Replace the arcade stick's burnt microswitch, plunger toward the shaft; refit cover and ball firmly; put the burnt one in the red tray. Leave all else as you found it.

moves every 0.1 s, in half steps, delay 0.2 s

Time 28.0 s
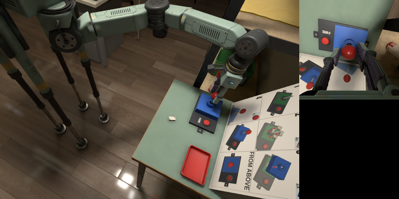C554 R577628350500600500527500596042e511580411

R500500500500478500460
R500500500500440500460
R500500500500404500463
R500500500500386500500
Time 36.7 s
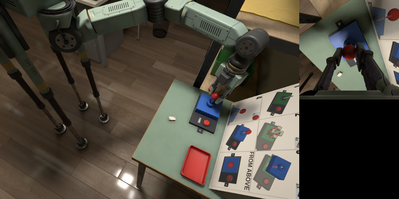C554 R577627349499600500564500424033e510572410

R503496500500380500500
R501498502500390500500
R501498502500428500500
R501498502
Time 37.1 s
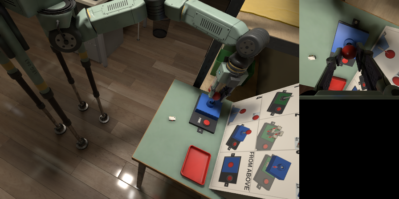C554 R577627349499600500600501500033e509569409

R501498502502496499500
hold
R500500500500500500500
hold
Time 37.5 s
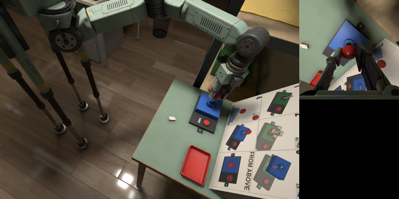C554 R577627350500600500598500521033e509567409

R499490498500502500500
R495480494500506500500
R477484477500518500500
R458500459500532500500
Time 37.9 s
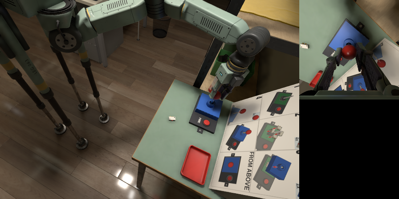C554 R577625350500600500598500520033e509567409

R443518443500548500500
R437530435500560500500
R435540432500568500500
R434544435500570500500
